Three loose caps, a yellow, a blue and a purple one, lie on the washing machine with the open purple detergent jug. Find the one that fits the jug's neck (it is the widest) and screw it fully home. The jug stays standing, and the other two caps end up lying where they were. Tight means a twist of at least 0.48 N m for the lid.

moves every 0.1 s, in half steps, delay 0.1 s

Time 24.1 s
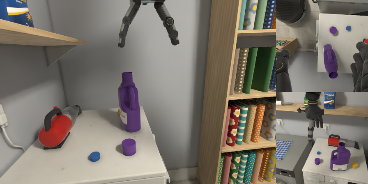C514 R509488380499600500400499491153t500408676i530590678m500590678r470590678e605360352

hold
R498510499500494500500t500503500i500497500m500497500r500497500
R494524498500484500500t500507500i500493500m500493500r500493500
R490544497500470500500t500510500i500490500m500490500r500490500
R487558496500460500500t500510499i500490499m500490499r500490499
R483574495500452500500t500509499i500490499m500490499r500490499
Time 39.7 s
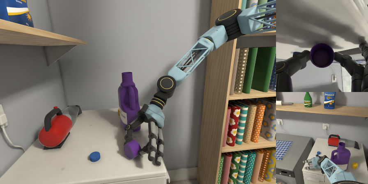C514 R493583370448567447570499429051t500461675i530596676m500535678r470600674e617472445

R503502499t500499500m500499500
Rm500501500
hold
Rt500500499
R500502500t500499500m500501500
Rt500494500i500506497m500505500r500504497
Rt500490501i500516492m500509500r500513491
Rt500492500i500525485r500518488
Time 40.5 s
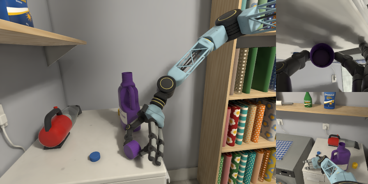C514 R493583370448567447570499429057t500459675i530596675m500539678r470601674e617472445

R501500498t500496500i500521486m500504500r500516489
Ri500513490r500512491
Rt500501500i500506495r500507494
Ri500503497
R500500500r500502498
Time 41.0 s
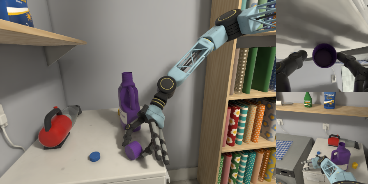C514 R493584370447567447571500429071t500452676i530622659m500546678r470621660e617472445

Ri500502498
Ri500504496r500501499
R500500500504498495500
R499498497512498489500
R495494494519500481500
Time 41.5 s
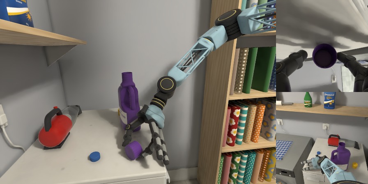C514 R494584370448568448571500429071t500452676i530622659m500546678r470624657e616471445

R495492494524500476500e397368434
R495492496527500473500e397376421
R495492496528500471500e396386406
R492490493531500468500e399396397
R490490491537500463500e401416389
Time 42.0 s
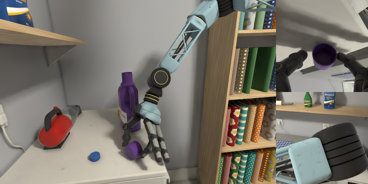C514 R493583369463585462571500430071t500452676i530622659m500546678r470624657e594443429

R490492491540500460500e405446390
R490494493542500459500e406466386
R490498493543500457500
R488498490543500457500
R489500488543500457500
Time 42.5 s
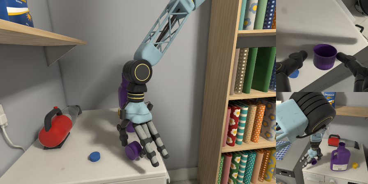C514 R491582368493600493571500430071t500452676i530622659m500546678r470624657e571431403

R491502489545500458500
R491502489545500458500
R491504489542500459500
R492506491540500460500
R494506492536500465500
